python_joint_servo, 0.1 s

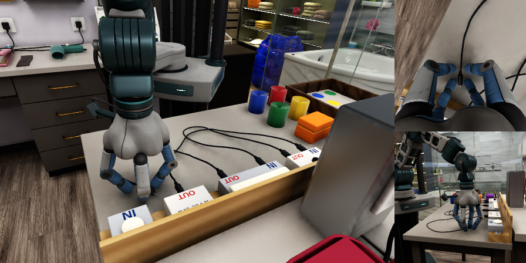R joints 11 -38 35 97 0 49 -96, 595 153 18, 0 0 -100, -54 84 0, 33, tips 0 -26 158, 26 0 157, 0 26 157, -26 0 158. Torso joints 576. Base. Camera 908 334 360, -83 -20 -53, -26 96 5
arm.servo_j([0.201, -0.668, 0.602, 1.695, 0.006, 0.847, -1.675])
arm.gripper.move(0.033)
arm.move_thumb(0.000, -0.026, 0.158)
arm.move_index(0.026, 0.000, 0.157)
arm.move_middle(0.000, 0.026, 0.157)
arm.move_ring(-0.026, 0.000, 0.158)
torso.move(0.576)
base.move(0.000, 0.000, 0.000)

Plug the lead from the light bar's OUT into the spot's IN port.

arm.gripper.move(0.026)
arm.move_thumb(0.000, -0.020, 0.158)
arm.move_index(0.020, 0.000, 0.157)
arm.move_middle(0.000, 0.021, 0.157)
arm.move_ring(-0.021, 0.000, 0.158)
